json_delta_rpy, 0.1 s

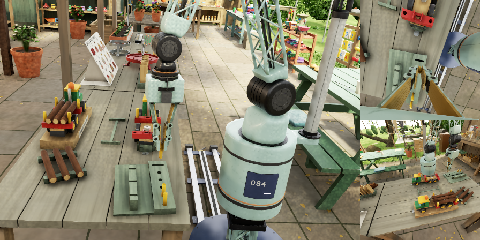R 196 -401 123, 4 1 -100, -20 98 0, 10. Base. Camera 1236 -368 667, -92 2 -40, -1 100 7

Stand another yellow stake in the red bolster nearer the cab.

{"arm": {"position": {"x": -22.9, "y": -2.7, "z": 4.0}, "rotation": {"roll": 0.1, "pitch": -0.1, "yaw": 0.4}, "grip": 0.00}}
